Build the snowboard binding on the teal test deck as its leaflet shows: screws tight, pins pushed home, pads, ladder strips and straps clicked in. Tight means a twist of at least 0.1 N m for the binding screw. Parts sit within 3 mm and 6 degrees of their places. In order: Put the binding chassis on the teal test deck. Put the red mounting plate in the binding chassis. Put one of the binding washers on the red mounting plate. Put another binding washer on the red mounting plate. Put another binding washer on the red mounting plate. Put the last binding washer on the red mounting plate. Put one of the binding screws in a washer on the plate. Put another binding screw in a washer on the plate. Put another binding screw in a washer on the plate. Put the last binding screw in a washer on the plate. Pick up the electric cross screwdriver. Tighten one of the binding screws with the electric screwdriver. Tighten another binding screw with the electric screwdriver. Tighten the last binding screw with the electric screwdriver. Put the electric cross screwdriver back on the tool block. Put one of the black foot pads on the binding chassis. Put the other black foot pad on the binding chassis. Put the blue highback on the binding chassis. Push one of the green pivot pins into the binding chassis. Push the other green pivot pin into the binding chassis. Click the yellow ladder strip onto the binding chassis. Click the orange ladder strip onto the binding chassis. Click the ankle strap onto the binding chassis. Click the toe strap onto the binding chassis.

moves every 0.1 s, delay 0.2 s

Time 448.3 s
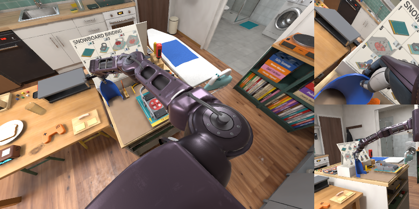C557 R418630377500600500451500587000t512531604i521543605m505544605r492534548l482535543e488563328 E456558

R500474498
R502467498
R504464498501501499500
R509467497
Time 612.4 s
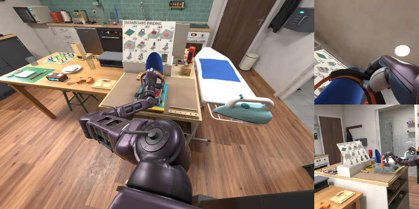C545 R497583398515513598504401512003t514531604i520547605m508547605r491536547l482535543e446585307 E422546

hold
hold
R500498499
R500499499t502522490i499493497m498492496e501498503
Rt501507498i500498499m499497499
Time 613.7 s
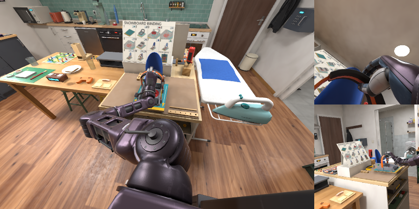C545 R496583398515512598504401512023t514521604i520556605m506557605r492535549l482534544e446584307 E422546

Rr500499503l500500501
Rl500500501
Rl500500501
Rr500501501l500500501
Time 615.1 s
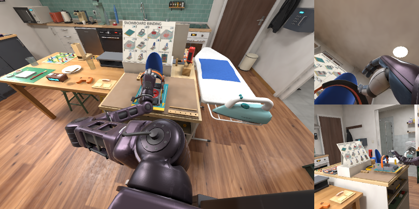C545 R494579384515512598504401512026t513520604i520558605m506559605r492534555l482533550e441582298 E422546

R491484499488502508500t500505499i499498499m500497499e487458494
R490485505486502509500t500499500i500501500m501500500e488448497
R488485506485502510500e492436499
R485485506485503510500m500501501e497428496
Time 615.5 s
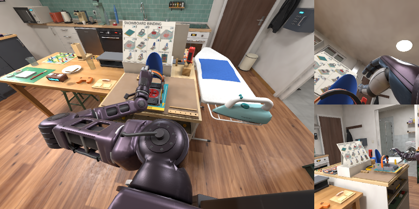C545 R490573381514528595513404526023t513522604i520557605m505557605r492534555l482533550e435570292 E422546

R481484506485504510500t500499501e504428492
R478484507486504510500e509433490
R474484506486505510500e513442487
R471485506487505510500e512455484
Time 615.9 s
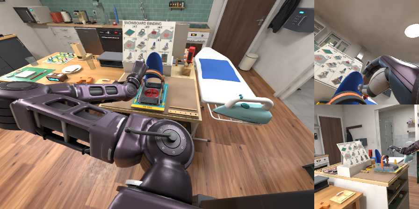C545 R482568384513550586529415545025t513521604i520558605m505558605r492534555l482533550e433541290 E422546

R473488504489504508500e508473486
R479491502492503506500e503488489
R488495500496502503500e501496494
R496498499
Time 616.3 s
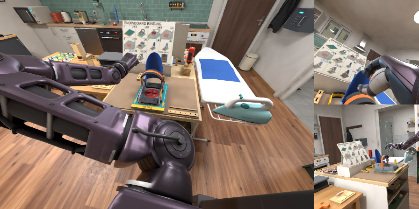C545 R471563386511566575542429556025t513521605i520558605m505558606r492534555l482533550e438522285 E422546

hold
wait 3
R501500499
hold
hold
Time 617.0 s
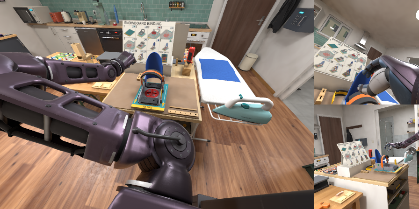C545 R469562386511567573544431557025t513521605i520558605m505558606r492534555l482533550e438521283 E422546

hold
B502500499
B507500495
B515500489
B524499482
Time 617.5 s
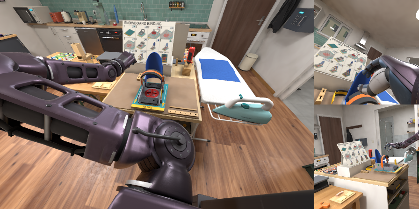C545 R469562387511567573544431557025t513521605i520558605m505558606r492534555l482533550e438521283 E422546

B531499477
B538499472
B545498467
B550498463
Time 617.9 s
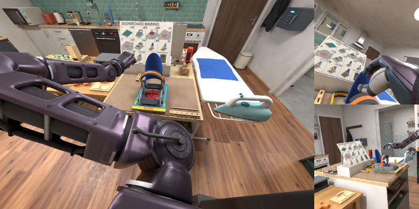C545 R469562387511567573544431557025t513521605i520558605m505558606r492534555l482533550e438521283 E422546

B555498459
B559497456
B562497453
B565497451
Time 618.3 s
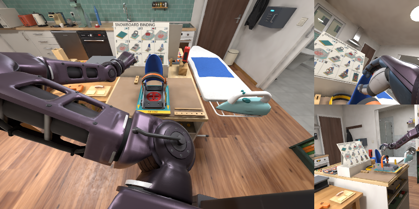C545 R469562387511567573544431557025t513521605i520558605m505558606r492534555l482533550e438521283 E422546

R500500499 B567497450
B567496450
B567496450
B564497453
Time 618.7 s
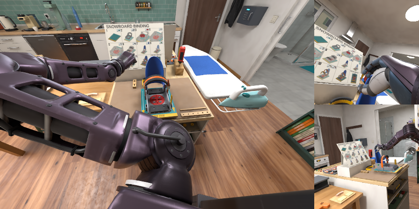C545 R469562387511567573544431557025t513521605i520558605m505558606r492534555l482533550e438521283 E422546

B563497454
B560497456
B555498459
B550498463
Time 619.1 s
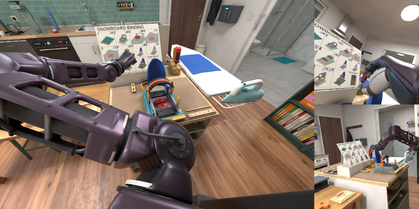C545 R469563387511567573544431557025t513521605i520558605m505558606r492534555l482533550e438521283 E422546

B544498467
B537499472
B530499477
B522499484
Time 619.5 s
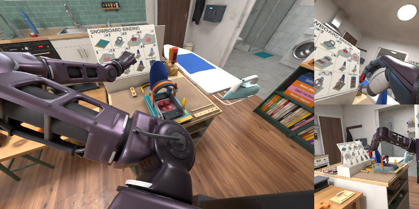C545 R469563387511567573544431557025t513521605i520558605m505558606r492534555l482533550e437521284 E422546

B514500490
B506500495
hold
hold
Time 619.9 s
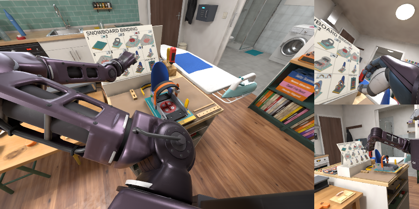C545 R469563386511567573544431557025t513521605i520558605m505558606r492534555l482533550e439521283 E422546

hold
hold
hold
hold
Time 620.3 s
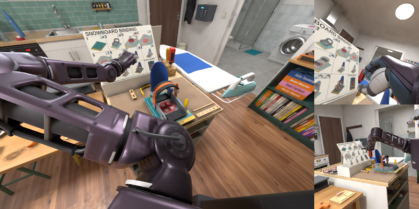C545 R469562387511567573544431557025t513521605i520558605m505558606r492534555l482533550e438521283 E422546

hold
R504505502496499504500e511482512
R506511506492497507500e523467525
R509516510489496510500
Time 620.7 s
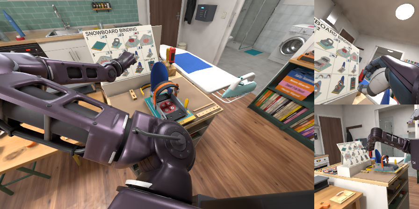C545 R469563387510568573544431558025t513521605i520558605m505558606r492534555l482533550e438521283 E422546

R509519511487495512500
R508520511485495512500
R508521510484496511500
R508522511484498509500
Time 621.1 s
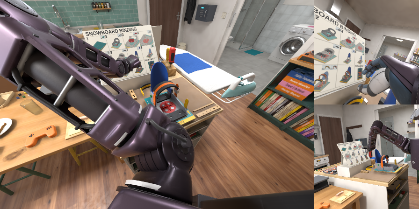C545 R472571391495580560550450571025t513521605i520558605m505558606r492534555l482533550e450508295 E422546

R507523512484499508500
R507524512483501506500
R507525512482504505500
R505524511483507502500
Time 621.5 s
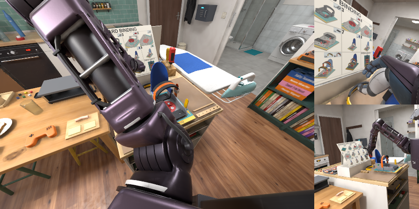C545 R474581395482590539553475581025t513521605i520558605m505558606r492534555l482533550e464502309 E422546

R503523509485509500500
R501521507487512499500
R501519506488514497500e477543509
R500517505490515496500
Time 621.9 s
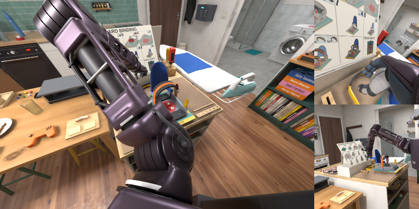C545 R476592399483597518563496578025t513521605i520558605m505558606r492534555l482533550e461511317 E422546

R500516504492516495500
R499513502493516495500
R499512501494517495500
R499510501496515496500
